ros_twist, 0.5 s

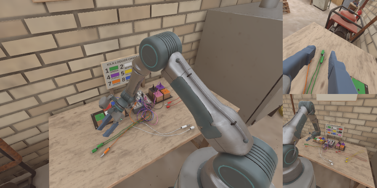R 558 290 132, -5 82 -58, 98 14 11, 42. Base. Camera 45 324 760, 66 -40 -64, -54 -84 -3

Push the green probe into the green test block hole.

twist: {linear: {x: -0.003, y: 0.045, z: -0.102}, angular: {x: 0.30, y: 0.04, z: -0.01}}
gripper: {position: 0.042}
cmd_vel: {linear: {x: 0.000, y: 0.000}, angular: {z: 0.000}}
